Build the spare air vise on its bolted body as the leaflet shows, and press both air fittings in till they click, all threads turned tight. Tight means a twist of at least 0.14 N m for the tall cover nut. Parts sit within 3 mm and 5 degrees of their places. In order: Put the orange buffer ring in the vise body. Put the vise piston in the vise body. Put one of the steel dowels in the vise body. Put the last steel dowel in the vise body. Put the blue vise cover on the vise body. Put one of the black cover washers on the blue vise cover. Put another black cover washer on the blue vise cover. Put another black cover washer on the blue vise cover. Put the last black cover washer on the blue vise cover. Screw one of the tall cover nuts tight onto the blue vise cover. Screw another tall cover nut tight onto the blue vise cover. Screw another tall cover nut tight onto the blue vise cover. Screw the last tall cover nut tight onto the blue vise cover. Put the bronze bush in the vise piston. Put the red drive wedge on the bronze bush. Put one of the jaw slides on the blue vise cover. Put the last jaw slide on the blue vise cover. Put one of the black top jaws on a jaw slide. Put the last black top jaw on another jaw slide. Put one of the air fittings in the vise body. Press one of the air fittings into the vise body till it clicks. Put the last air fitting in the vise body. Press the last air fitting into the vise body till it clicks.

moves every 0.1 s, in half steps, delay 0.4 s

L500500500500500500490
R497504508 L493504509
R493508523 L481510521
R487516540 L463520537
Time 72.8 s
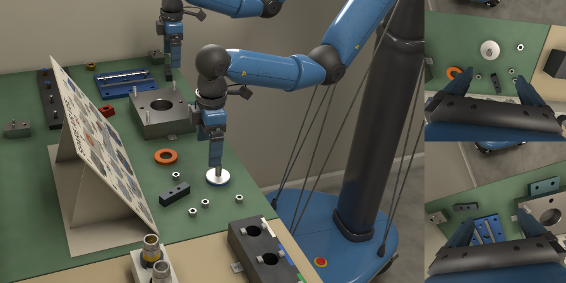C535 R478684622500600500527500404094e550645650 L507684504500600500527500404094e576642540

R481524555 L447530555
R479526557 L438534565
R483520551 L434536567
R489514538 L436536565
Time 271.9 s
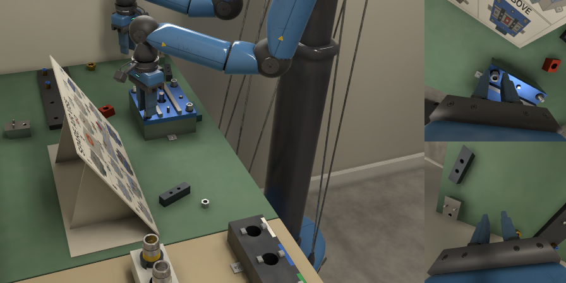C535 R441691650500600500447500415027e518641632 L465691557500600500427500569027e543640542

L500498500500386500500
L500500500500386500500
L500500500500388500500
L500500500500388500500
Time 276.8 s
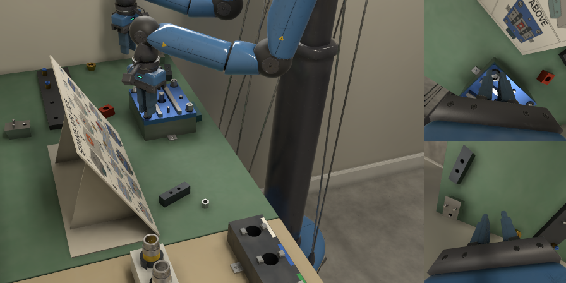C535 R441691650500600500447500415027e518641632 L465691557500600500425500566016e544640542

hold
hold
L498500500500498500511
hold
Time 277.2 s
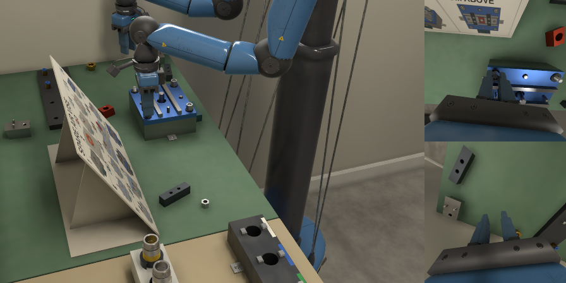C535 R441691650500600500447500415027e518641632 L465691557500600500476500597016e543640542

hold
hold
hold
L502498500
L502498500500474500500
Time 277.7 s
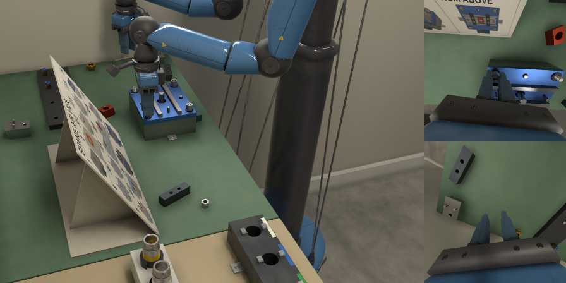C535 R441691650500600500447500415027e518641632 L465691557500600500477500597017e543640542

L502500500500428500500
L500500500500396500500
L500500500500388500500
L500500500500388500500
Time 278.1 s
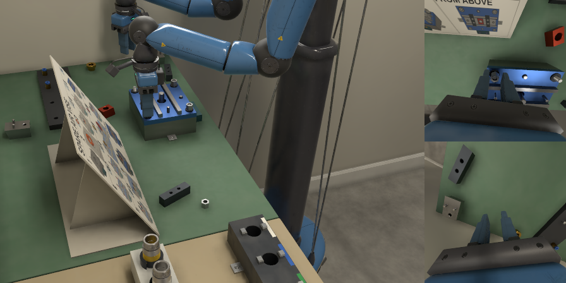C535 R440691650500600500447500415027e518641632 L465691557500600500477500597027e543640542

L500500500500386500500
L500500500500386500500
L500498500500386500500
L500498500500386500500
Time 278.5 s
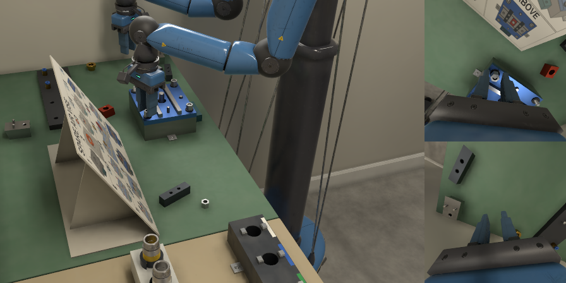C535 R441691650500600500447500415027e518641632 L465691557500600500420500560027e543640542

L500500500500386500500
L500500500500388500500
L500500500500388500500
L500500500500386500500
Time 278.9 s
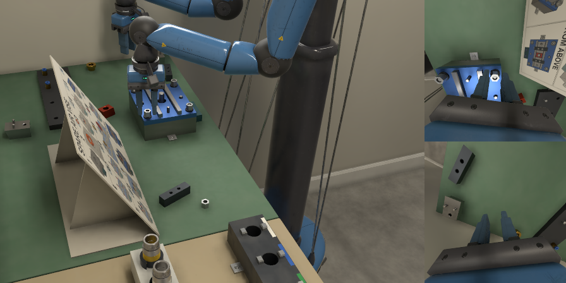C535 R441691650500600500447500415027e518641632 L465691557500600500403500477027e543640542

L502500500500386500500
L502498500500386500500
L500498500500388500500
L500500500500388500500
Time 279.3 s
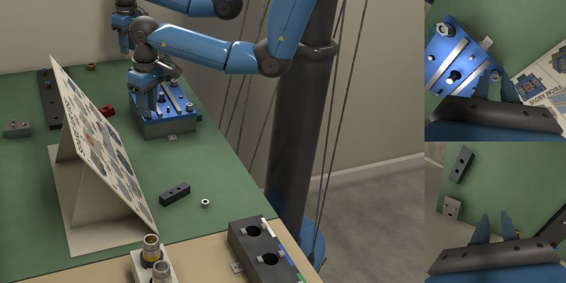C535 R440691650500600500447500415027e518641632 L465691557500600500455500411027e543640542

L500500500500386500500
L500500500500386500500
L500500500500386500500
L500500500500386502500
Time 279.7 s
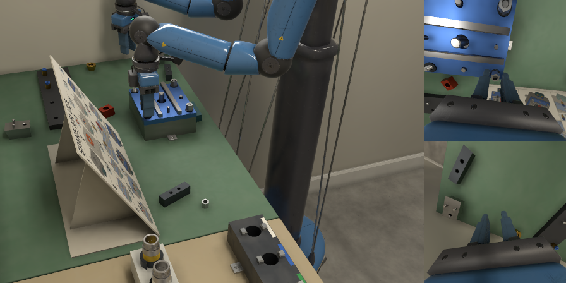C535 R441691650500600500447500415027e518641632 L465691557500600500539500408027e543640542

L500500500500388502500
L502500500502388500500
L500498500502386500500
L500498500500412500480
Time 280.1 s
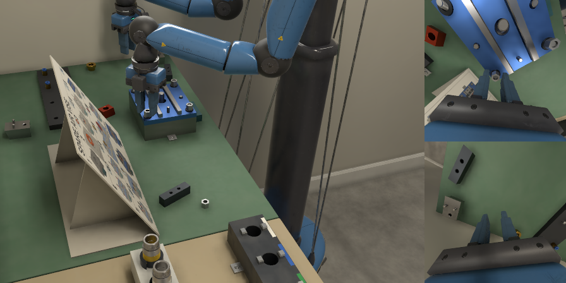C535 R440691650500600500447500415027e518641632 L465691557500600500596500471027e543639542

L500500500500460500500
L500500500500490500500
hold
hold
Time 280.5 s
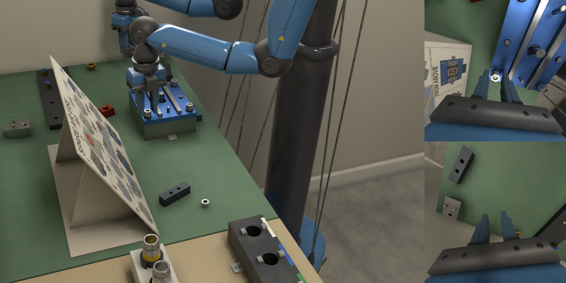C535 R441691650500600500447500415027e518641632 L465691557500600501584500555027e544640542

hold
L500500500500526500500
L500500500500570500500
L500500500500598500500
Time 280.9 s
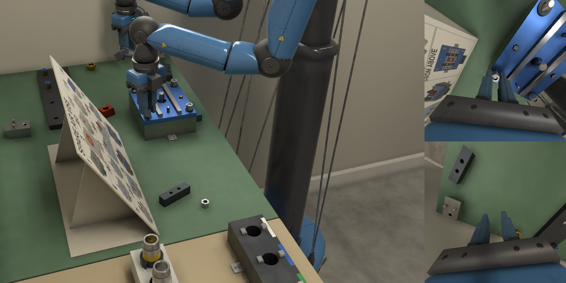C535 R441691650500600500447500415027e518641632 L465691557500600500572500569017e544640542

L500500500500606500500
L500500500500608500500
L500500498500610500500
L500500498500608502500
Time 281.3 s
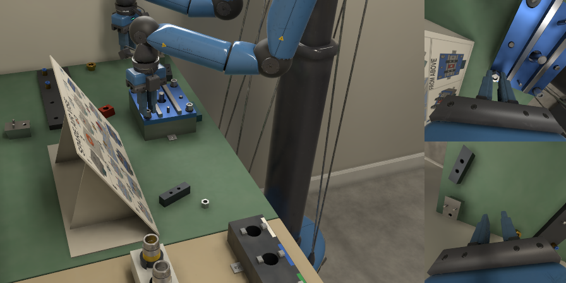C535 R441691650500600500447500415027e518641632 L465691557500600500587500549016e544640542

L498500498500608502500
L498500500500608500500
L498500500500608500500
L498500500500610500500
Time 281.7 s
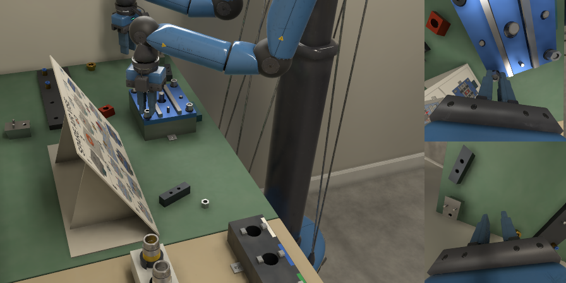C535 R441691650500600500447500415027e518641632 L465691557500600500595500468016e543640542

L498500500500610500500
L498500500500608502500
L498500500500608502500
L498500500500608500500
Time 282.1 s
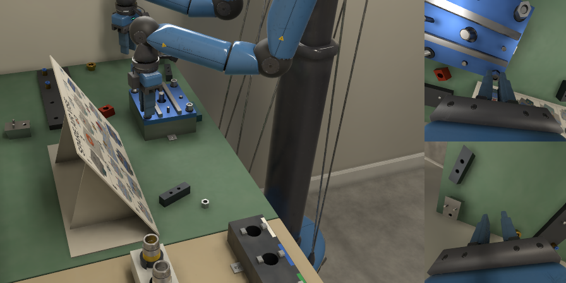C535 R441691650500600500447500415027e518641632 L465691557500600500541500409016e543640542

L498500500500608500500
L498500500500608502500
L498500500500608502500
L498500500500610500500
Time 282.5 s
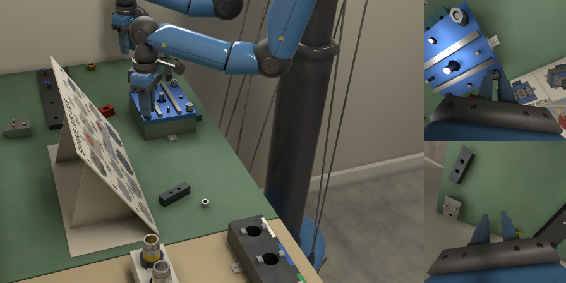C535 R441691650500600500447500415027e518641632 L465691557500600500459500409016e544640542

L498500500500610500500
L498500500500608502500
L498500500500608502500
L500500500500596500500
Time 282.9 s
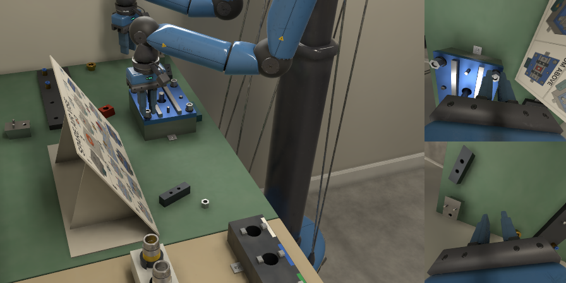C535 R441691650500600500447500415027e518641632 L465691557500600500405500468016e543640542

L500500500500576500500
L500500500500558500500
L500500500500546500500
L500500500500536500500
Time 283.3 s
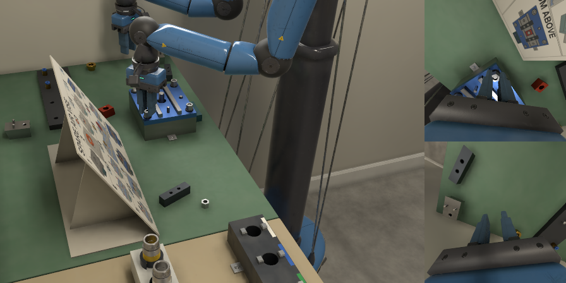C535 R441691650500600500447500415027e518641632 L465691557500600500413500549016e543640542

L500500500500530500500
L500500500500520500500
L500498500500510500500
hold
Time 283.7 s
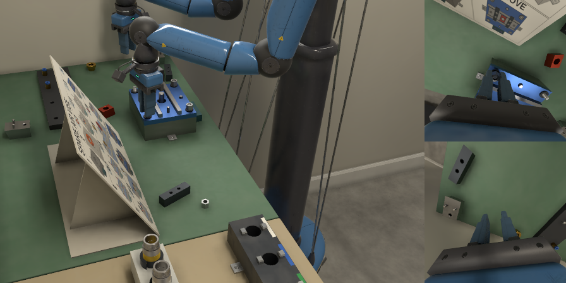C535 R441691650500600500447500415027e518641632 L465691557500600500445500584016e543640542

hold
L500498500500502500511
hold
hold
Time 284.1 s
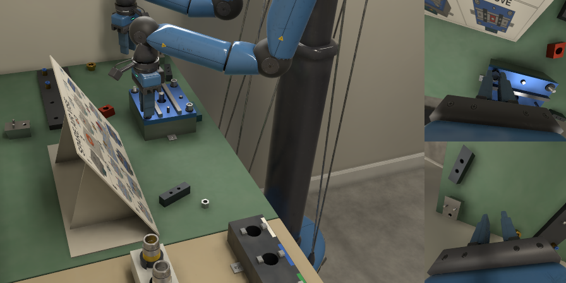C535 R440691650500600500447500415027e518641632 L465691557500600500457500590017e543640542

hold
hold
hold
hold
hold
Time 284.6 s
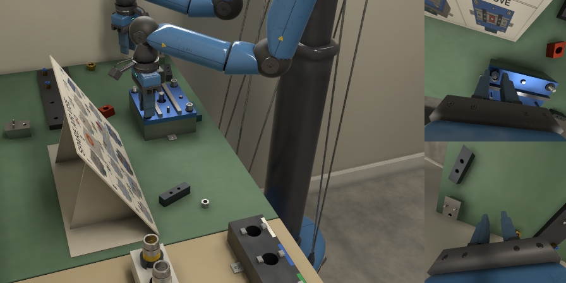C535 R441691650500600500447500415027e518641632 L465691557500600500458500591028e543639542

hold
hold
L500502500
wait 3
L502478498
L507460491500492502512
L520470467500470502500
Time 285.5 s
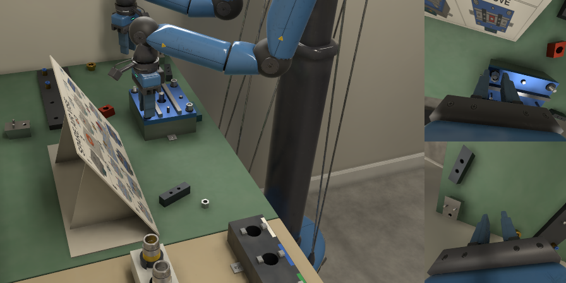C535 R441691650500600500447500415027e518641632 L465691557500600500458500591028e543640542

L535492441500448500500
L543506428500436498500
L545512426500434498500
L545516426500434500500
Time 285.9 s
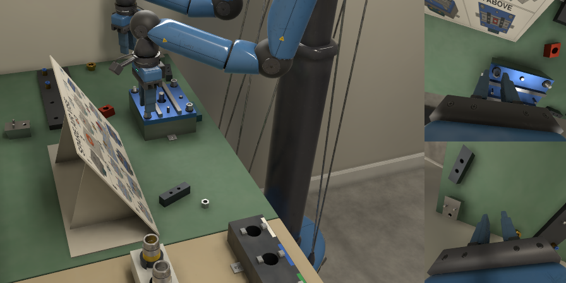C535 R440691650500600500447500415027e518641632 L466686555499600500453500588028e544640542

L543516428500434500500
L543516428500434500500
L543516426498434500500
L545516426498434498500
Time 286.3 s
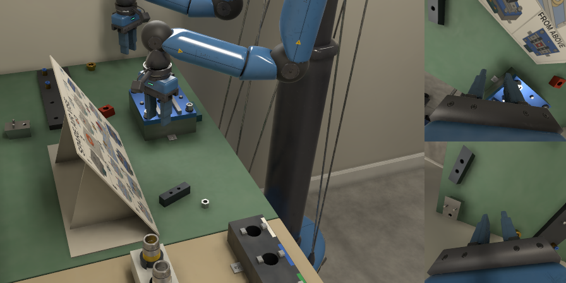C535 R441691649500600500447500415027e518641632 L475688539500600500417500556040e553641539

L543516426498434498500
L543516426498434500500
L545516426500434500500
L543514426500436500500
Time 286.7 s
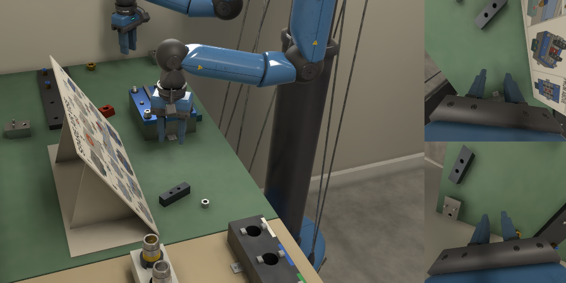C535 R440691650500600500447500415027e518641632 L485691523500600501400500508040e562641539

L541514428498436498500
L541516430498438498500
L537516433498442498500
L531518443498452500500
